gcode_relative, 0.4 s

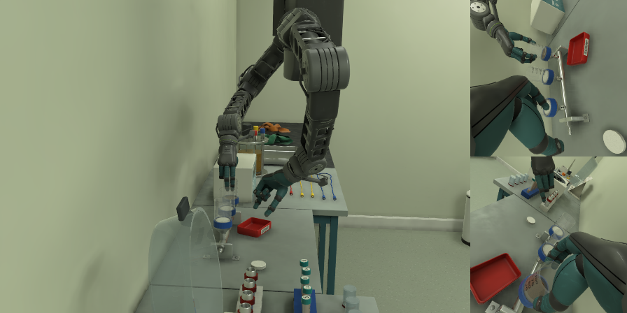R 258 23 165, -2 0 -100, 0 100 0, 58, tips 15 10 124, 24 83 126, 6 83 126, -10 41 62. L 134 292 174, 49 29 -82, -50 86 1, 38, tips 15 -11 125, 15 -83 126, 6 -44 74, -10 -40 66. Base. Camera 61 1831 718, 10 -97 -24, -99 -10 1

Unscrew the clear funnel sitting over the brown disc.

T1 G91 G1 X0.9 Y0.5 Z0.2 A-0.2 B-0.2 C-40.7 S57.1
T1 M100 (ring) 0.0 -0.2 1.2
T2 G91 G1 X0.0 Y0.0 Z0.0 A0.0 B0.0 C0.0 S37.8
